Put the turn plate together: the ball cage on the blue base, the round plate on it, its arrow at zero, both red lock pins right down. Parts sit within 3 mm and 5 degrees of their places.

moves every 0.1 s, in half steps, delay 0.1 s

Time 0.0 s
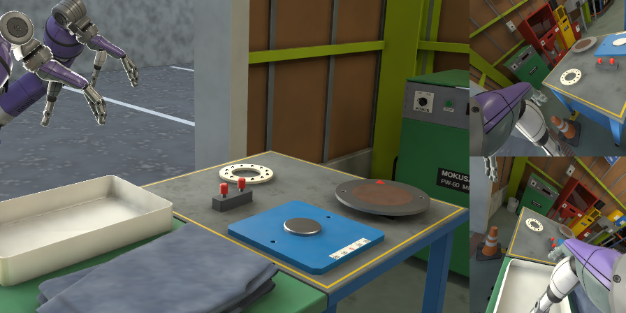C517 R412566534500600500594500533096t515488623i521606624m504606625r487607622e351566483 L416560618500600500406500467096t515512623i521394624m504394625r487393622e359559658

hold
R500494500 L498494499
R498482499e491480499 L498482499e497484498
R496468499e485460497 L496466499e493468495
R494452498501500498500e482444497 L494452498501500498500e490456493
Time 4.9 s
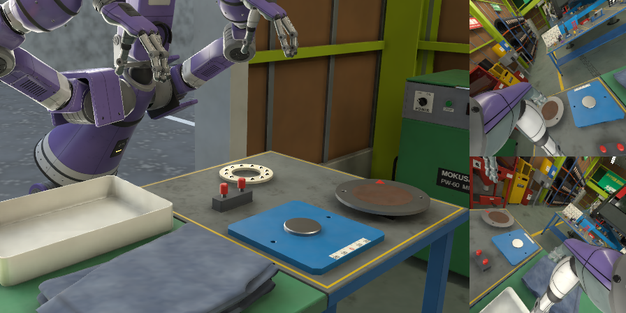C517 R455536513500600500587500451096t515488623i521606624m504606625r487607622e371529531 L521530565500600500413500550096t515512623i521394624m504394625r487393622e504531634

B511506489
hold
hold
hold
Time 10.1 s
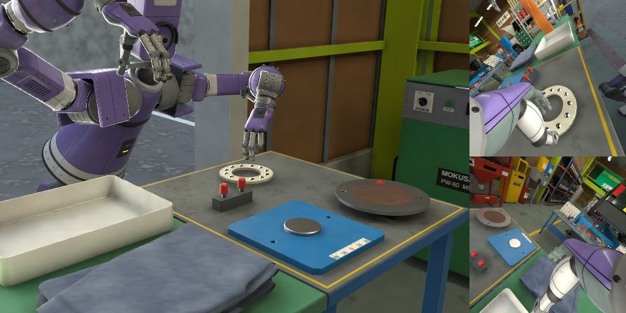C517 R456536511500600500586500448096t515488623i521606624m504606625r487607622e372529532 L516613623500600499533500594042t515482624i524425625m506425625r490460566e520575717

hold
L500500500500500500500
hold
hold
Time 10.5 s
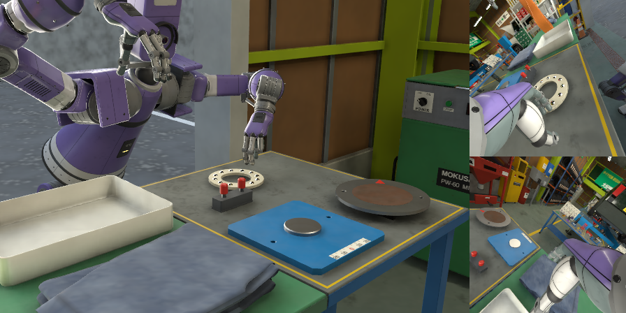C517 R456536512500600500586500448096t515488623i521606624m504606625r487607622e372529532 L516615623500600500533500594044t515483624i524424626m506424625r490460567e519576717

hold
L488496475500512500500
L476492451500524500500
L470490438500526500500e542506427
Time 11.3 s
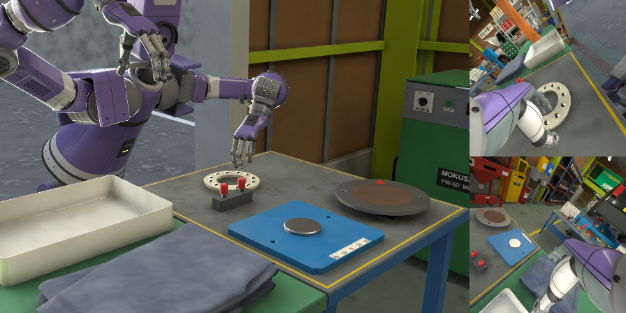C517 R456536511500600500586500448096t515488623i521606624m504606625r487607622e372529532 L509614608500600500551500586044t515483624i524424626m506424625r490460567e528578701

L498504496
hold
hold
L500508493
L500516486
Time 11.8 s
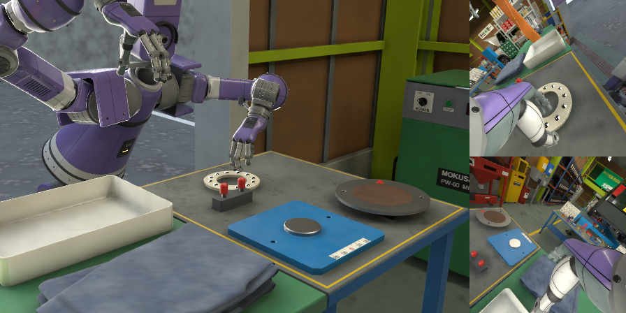C517 R456536512500600500586500448096t515488623i521606624m504606625r487607622e372529532 L508615607500600500550500586044t515483624i524424626m506424625r490460567e529579699

L499524487
L498526496
L500526500
L500520500
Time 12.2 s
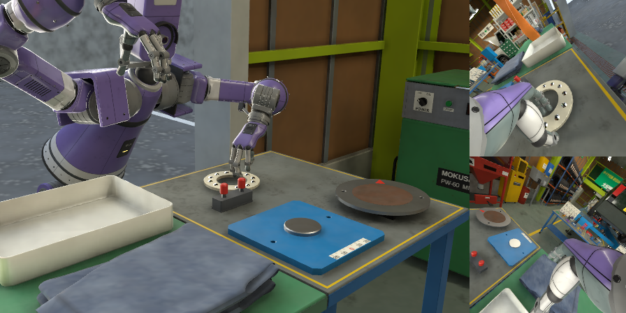C517 R456536511500600500586500448096t515488623i521606624m504606625r487607622e372529532 L508620605500600500550500586044t515483624i524424626m506424625r490460567e529581697

L500512500
hold
Lt500499500i500499500
hold
Lt500496500i500503500m500503500
L499506502t500495500i500505500m500505500
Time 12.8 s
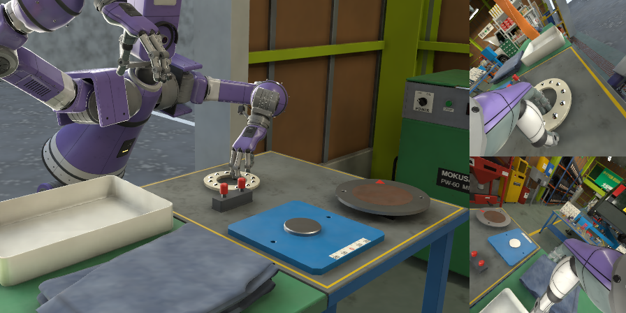C517 R455536512500600500586500448096t515488623i521606624m504606625r487607622e372529532 L508621605500600500550500586044t515483624i524424625m506424625r490460567e529582697

L500502500
L502502501t500495500i500505500m500505500
Lt500495500i500505500m500505500
Lt500495500i500501500m500505500
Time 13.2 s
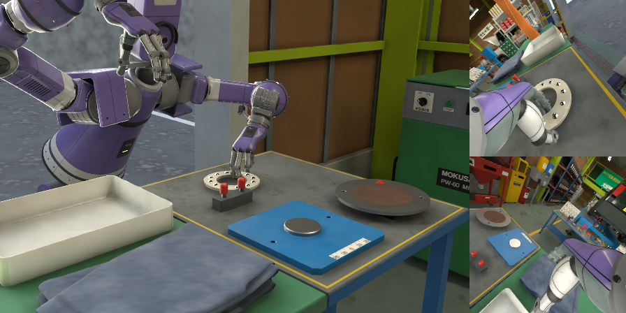C517 R456536512500600500586500448096t515488623i521606624m504606625r487607622e372529532 L508621605500600500550500586036t515480624i524428626m506430625r490460567e529582697

Lt500495500m500505500
Lt500495500m500501500
Lt500497500i500499500
Lt501484496i499509498m500508497r500500498
Lt503469489i498517495m500516493r500500497
Lt505458481i497522493m499522490
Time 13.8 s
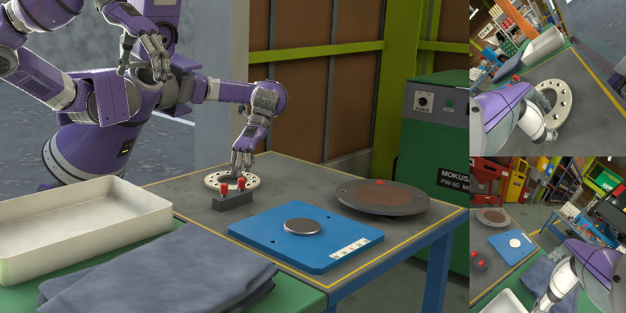C517 R456536512500600500586500448096t515488623i521606624m504606625r487607622e372529532 L508621605500600500550500586030t515476625i524430625m506433626r490460566e529582697

Lr500500497
L498500499i498521493m499522490r500500497
L498486499r500500497
L500468500r500500497
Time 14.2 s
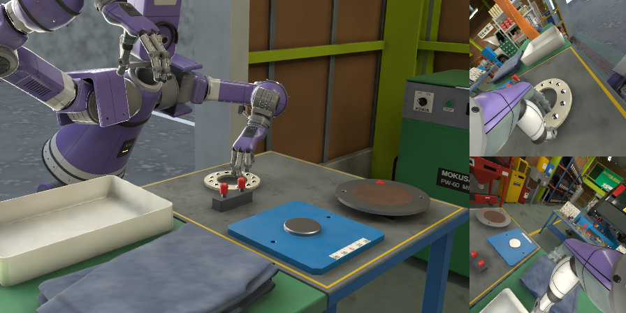C517 R456536512500600500586500448096t515488623i521606624m504606625r487607622e372529532 L508621605500600500550500586027t516474624i524432625m507434625r490460562e529582697

L500446500500494500500
L500428497500486500500i496522493m496524489r500499497e506464499
L504414488500480500500e508456489
L510410472499478502500e511456474
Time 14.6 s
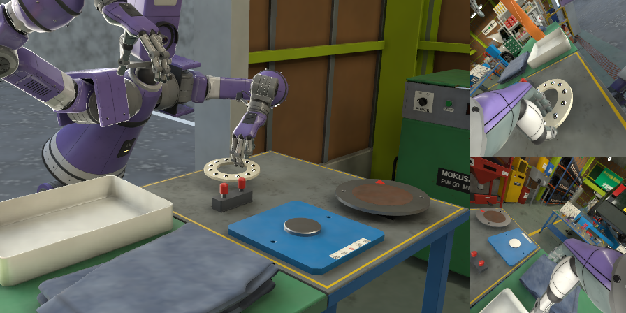C517 R456536512500600500586500448096t515488623i521606624m504606625r487607622e372529532 L508609605500600501544499590027t515473624i524431625m506433626r490459558e530578697

L519438442499476502500i498523492r500499498e516468450
L527470416499474502500
L533490401500474500500
L535496398500474500500
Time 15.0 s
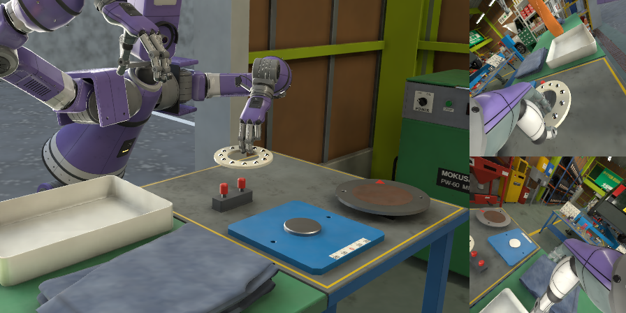C517 R456536512500600500586500448096t515488623i521606624m504606625r487607622e372529532 L513598591499600501527499596027t516474624i524430626m504434626r490458556e533570686

L534498399498474499500
L534500399498474499500
L535500398498474499500e493486412
L536500396498474499500t503461483r500499500e487484410
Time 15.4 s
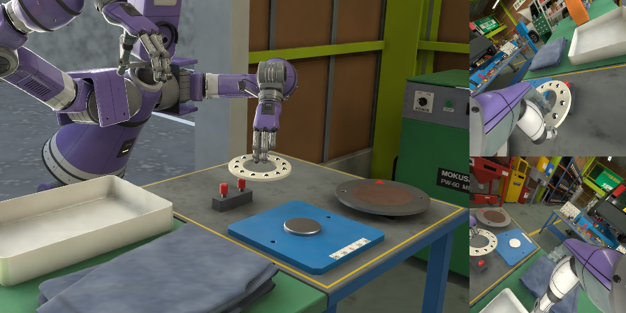C517 R456536512500600500586500448096t515488623i521606624m504606625r487607622e372529532 L520598570499600502509498600027t516474624i524430626m504434626r490458556e534569667

L536500396497474498500e481486413
L535498398497474498500e474486408
L535500398497474498500e467488408
L536502400500476497500
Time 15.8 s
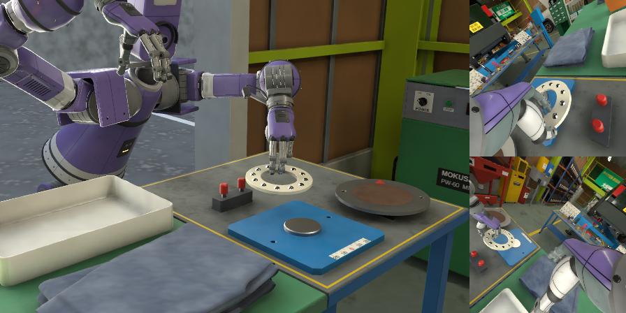C517 R456536512500600500586500448096t515488623i521606624m504606625r487607622e372529532 L528598549498600502490498600027t515474624i524431626m504434626r490457556e530565647

L533502404498476496500
L530512416498478496500
L521530442497480498500e461504444
L513546465498484499500e476504471
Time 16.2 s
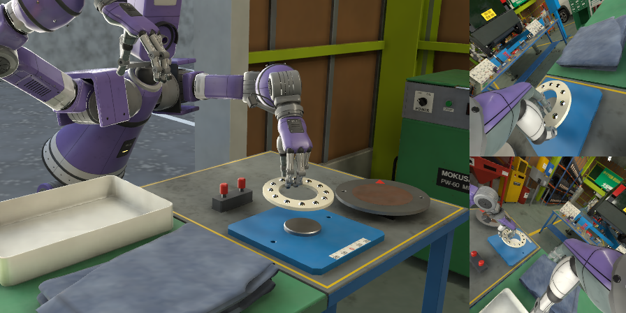C517 R456536511500600500586500448096t515488623i521606624m504606625r487607622e372529532 L534600530498600502474497597027t515474624i524431626m504434626r490457556e520563627

L509548484497488498500e495510494
L503538495e504514501
L503522500498498499500
L502508501
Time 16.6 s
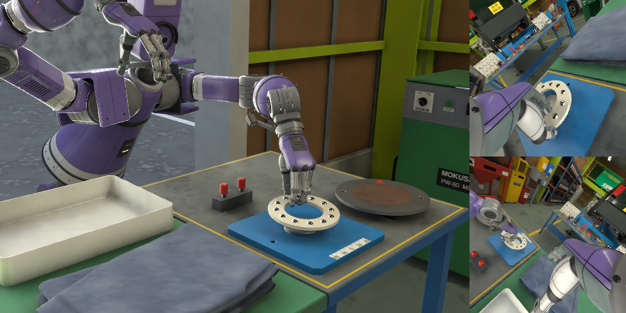C517 R456536512500600500586500448096t515488623i521606624m504606625r487607622e372529532 L535609527499600502467498594027t515474624i524431626m504434626r490457556e517565623

Lt502461483i497524492m501523488
hold
L500500500498500499500
L498508496
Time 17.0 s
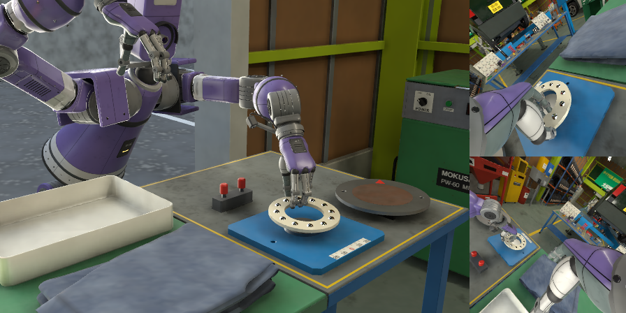C517 R456536511500600500586500448096t515488623i521606624m504606625r487607622e372529532 L535609527499600502467498594027t513474624i523431626m502434626r490457556e517566623

L496518495
L498522496498500499500
L501520498
L500514500
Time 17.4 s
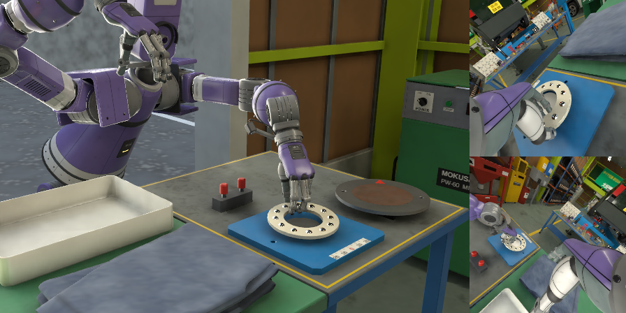C517 R456536511500600500586500448096t515488623i521606624m504606625r487607622e372529532 L535613526499600502467498594027t513474624i523431626m502434626r490457556e517568622

L500510500
hold
hold
hold
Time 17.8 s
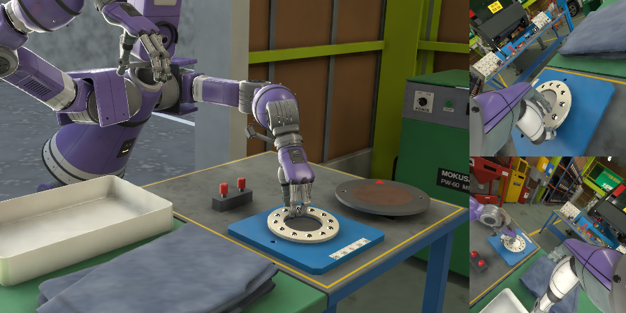C517 R456536511500600500586500448096t515488623i521606624m504606625r487607622e372529532 L535615526499600501467498594027t513474624i523431626m502434626r490457556e517569622

L500502500500500500500t502479494i499512497m502513495
Lt500499500i500500501m500501500
Lt500501500i500499500m500499500
Lt500501500i500498500m499498500
Lt500500499i500497499m499498499
Lt500501500i500496500m499497500
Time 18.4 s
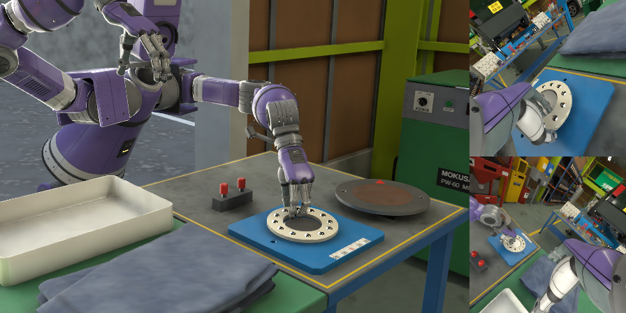C517 R456536512500600500586500448096t515488623i521606624m504606625r487607622e372529532 L535615526499600501467499594032t513478624i523431626m502432626r490457556e517569622

Lt501506500i500490500m501492500r500501504
Lt501505500i501490500m503493500r500502506
Lt502503500i501491500m503493500r500503507
Li501495500m503496500r500501505
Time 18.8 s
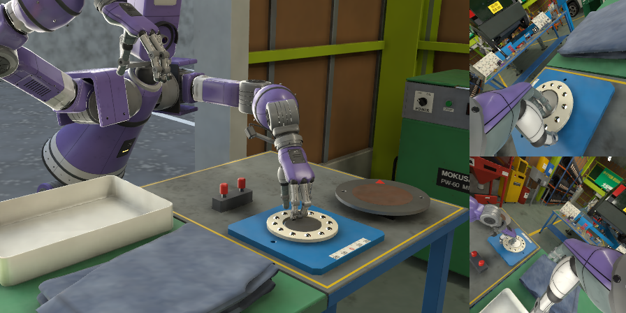C517 R456536512500600500586500448096t515488623i521606624m504606625r487607622e372529532 L535615526499600501467499594043t514482624i523421625m504426625r490459561e517569622

L500492500m503497500r500500504
L500474500i500499500m503498500
L498452499i500504500m501500500
L498434499i500506500m499502500
